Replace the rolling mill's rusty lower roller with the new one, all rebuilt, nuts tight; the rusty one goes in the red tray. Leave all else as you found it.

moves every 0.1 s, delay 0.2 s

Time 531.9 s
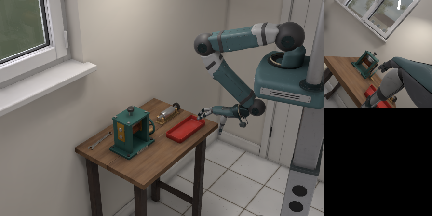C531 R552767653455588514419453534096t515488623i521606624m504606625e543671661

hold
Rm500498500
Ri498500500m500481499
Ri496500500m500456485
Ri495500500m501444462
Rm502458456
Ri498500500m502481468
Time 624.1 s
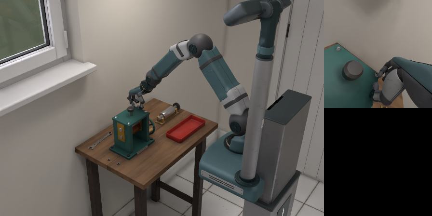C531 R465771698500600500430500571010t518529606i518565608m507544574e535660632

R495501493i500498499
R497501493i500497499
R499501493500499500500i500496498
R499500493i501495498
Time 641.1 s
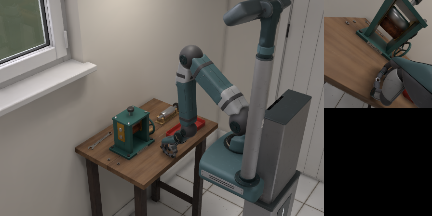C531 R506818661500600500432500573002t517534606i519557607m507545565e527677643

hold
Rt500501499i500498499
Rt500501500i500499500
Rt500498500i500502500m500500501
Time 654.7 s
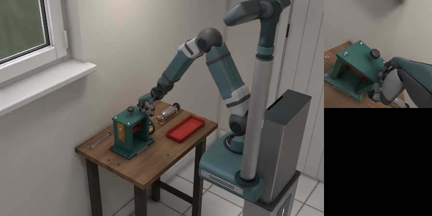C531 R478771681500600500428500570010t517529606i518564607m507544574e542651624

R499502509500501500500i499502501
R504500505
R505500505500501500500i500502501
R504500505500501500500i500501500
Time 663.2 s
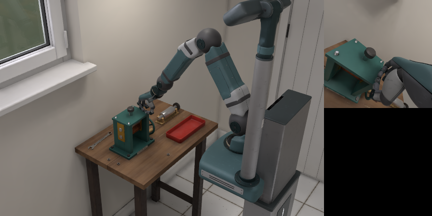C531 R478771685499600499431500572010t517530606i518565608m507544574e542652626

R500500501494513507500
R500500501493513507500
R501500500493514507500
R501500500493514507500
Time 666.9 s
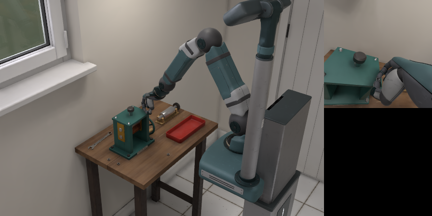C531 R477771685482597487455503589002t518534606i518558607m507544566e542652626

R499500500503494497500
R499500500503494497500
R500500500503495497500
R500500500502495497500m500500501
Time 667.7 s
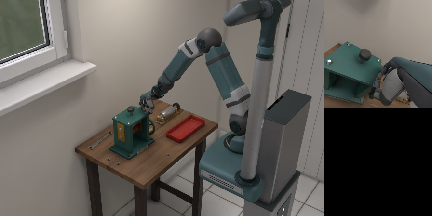C531 R478771685492599494441501581002t518534606i518558607m507544566e542652626

R500492499502496498500
R501485498502496498500
R508479492502496498500
R518480484502496497500
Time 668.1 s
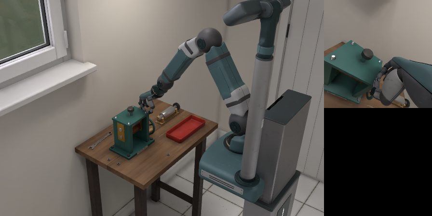C531 R478770685497600497435500576002t518534606i518558607m507544566e542652625

R527489474502497498500
R532504468
R526524473
R517540483
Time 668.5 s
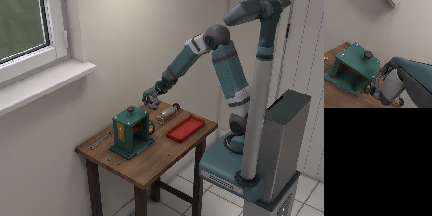C531 R485762678500600500430500572002t518534606i518558607m507544566e550645617

R508550492
R503553497
R500554499
R499553500
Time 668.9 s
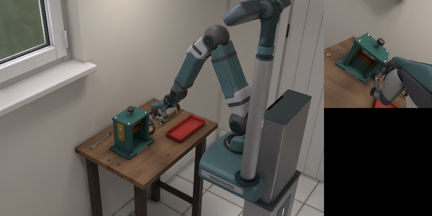C531 R493777670500600500430500572002t518534606i518558607m507544566e546648621

R500553500t500502498i501496498m500500499
R500550500t500503498i501495498
R501543500m500501498
R501533500t500504498i501494497m500501498
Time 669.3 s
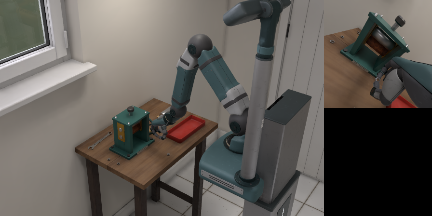C531 R493801670500600500430500572002t518534606i518558607m507544566e533663635

R500523500t500503499
R500515500t500501499i501497498
R500507500t500501500m500500501
Rm500499502
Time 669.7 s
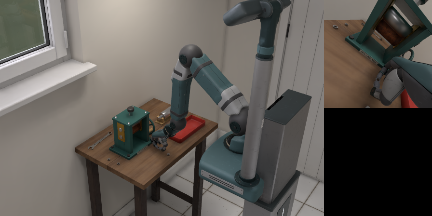C531 R493816670500600500430500572002t518534606i519557608m507545564e526676642

Rt500502499i500497499
Ri500496499m499500500
Ri500497499m500500499
Rt500501500i500499500
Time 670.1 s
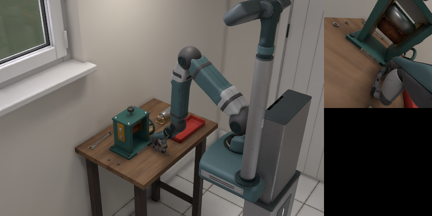C531 R493818670500600500430500572002t518534606i519557607m507544565e525678643

Rt500499500i500501500m501500500
Rt500496501i500503500
Rt500495500i500505500
hold
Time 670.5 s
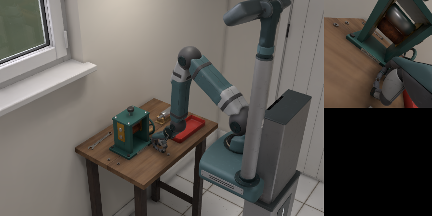C531 R493818670500600500430500572003t518533606i518558607m507544564e525678643

hold
Rt500498500i500502500
hold
hold
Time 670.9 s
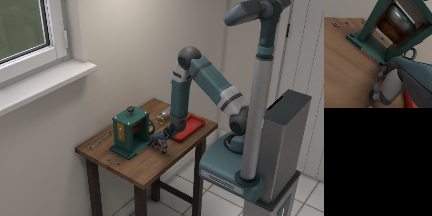C531 R493818670500600500430500572010t518529606i519563607m507545564e525678643

hold
R501491499501499500500
R501480499
R502469498502499501500t500501501i500501501m499499504
R503462497503498502500i499501501m499500506
R503457497504498502500m499500506
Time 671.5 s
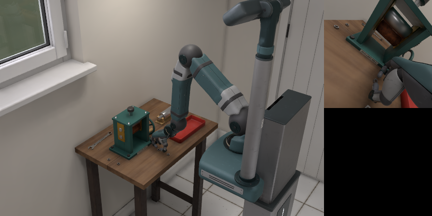C531 R494814670500600501430499571011t518528606i519563607m507545564e527674641

R503456496504498501500m500500506
R503458496503498501500
R503461497503498501500m500500502
R502470498m500500501
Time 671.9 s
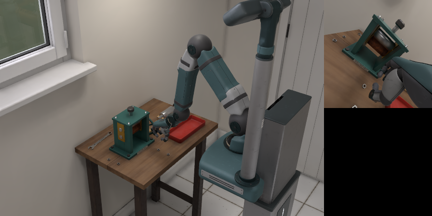C531 R495796669497600507428493569010t518529607i518564608m506544571e535660632

R501479498502499500500
R501490499
R500497500
hold
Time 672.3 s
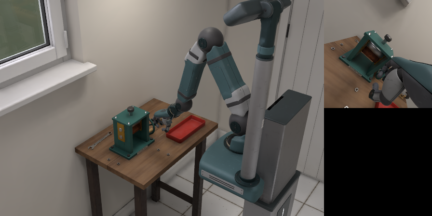C531 R496782668496599510426490567010t518529607i518564608m506544574e544650623

hold
hold
Rt500498504i500503505m500500505
Rt500487513i498517515m499502520
Rt500474517i502531517m498523542
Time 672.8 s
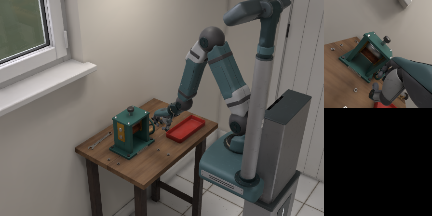C531 R496781668496599511426490567010t518529607i518564608m506544574e544650623

Rt499465512i505534510m500555545
Rt500473504i506521502m501554529
Rt498485499i505507499m502541509
Rt498493498i503504499m501519500
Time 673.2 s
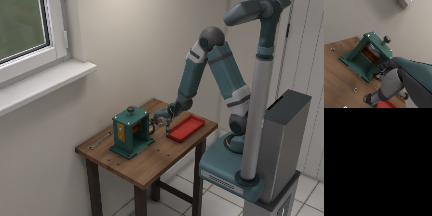C531 R496782668496599510426490567075t518498625i520600626m505577623e544650623

hold
Rm500503500
hold
Rt499504501i500498501m500498500
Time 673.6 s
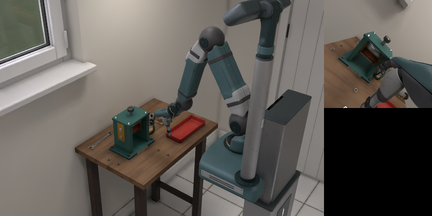C531 R496782668496599510426490567096t516488623i524606624m506606625e544650623

R500492500t499517502i500488501m500488500
R500481500
R500469500500500500500t500514500i500488500m500488500
R500460500t500510500i500489500m500488500
R495455501500499500500t500511500i500488500m500488500
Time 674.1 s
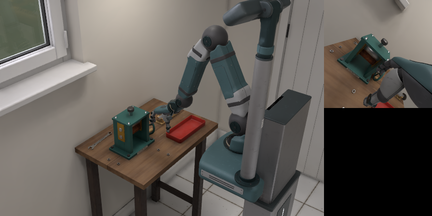C531 R496776668496599511426490567077t515503625i524594626m506596625e547647620

R487454502500498500500t500507500i500489500m500488500
R475461505500497500500t500505500i500496500m500495500
R464472507500496500500t500499500
R457484509500495500500t501508499i500496499m500497499
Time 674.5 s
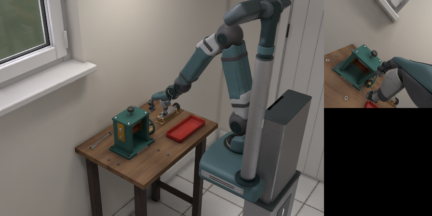C531 R492757668496599511425490565053t515513625i524581626m506582625e558640608

R453494510500495500500t500500499i500499500m500499500
R453502511500495500500t501510499i500494500m500494499
R457508514t500498500i500500501m500499500
R467511513500498501500
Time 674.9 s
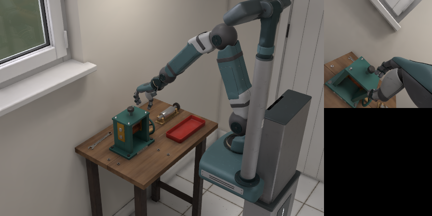C531 R474751672495599510420490559047t515517624i524579625m506579625e553642610

R478512511i500502500
R488508506
R495503502
hold
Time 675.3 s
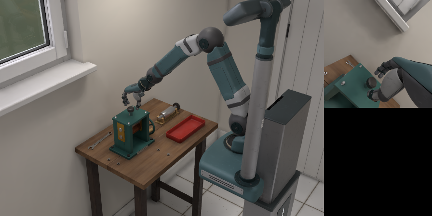C531 R461756678495599509419490557047t515516624i524578626m506578625e542648617

hold
hold
R500510501t500502500i500497499m500498500
R500519501t500504500m500499500
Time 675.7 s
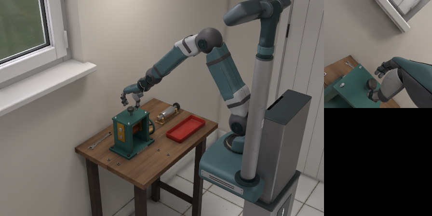C531 R460756678494599510419490557048t515515624i524578626m506578625e541649618

R501522501t500512499i500494499m500495499
R501519500t500504500i500499500m500499500
R501512500t500510499i499495500m500495499
Rt500495501i500502501m500501501
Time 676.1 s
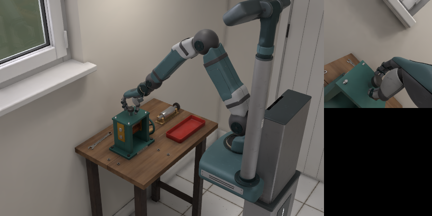C531 R460763678495599510419490557037t515522624i524574625m506575624e538651620

hold
hold
Rt500506500i500494500m500494500
Rt500513500i500488500m500488500
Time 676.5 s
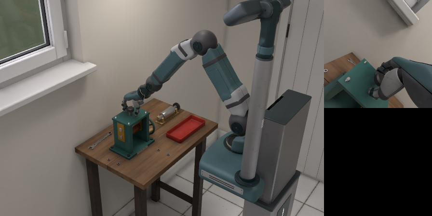C531 R460765678494599510419490557040t515520625i524575626m506575625e537653621

Rt500513500i500487500m500488500
Rt500505500i500494500m500495500
Rt500506498i499496499m500498499
Rt501514495i499492497m500495497
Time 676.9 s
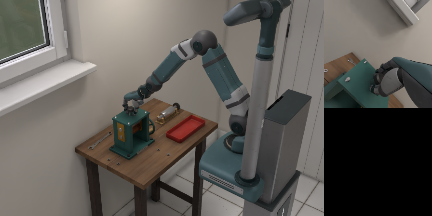C531 R460765678494599510419490557018t515531625i524565626m506564625e537653621

Rt502524490i498488495m500490495
Rt502516494i499491497m500493497
Ri499491498m500493498
Rt501514495i499491498
